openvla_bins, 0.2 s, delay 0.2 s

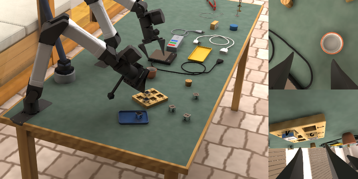R 21 -2 1974, 57 32 75, -63 -41 66, 46. L 106 -166 2194, 27 95 16, -96 28 -8, 75. Camera 1047, 3 -87 -50

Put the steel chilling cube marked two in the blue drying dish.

140 133 140 128 130 127 156 128 128 128 128 128 128 255
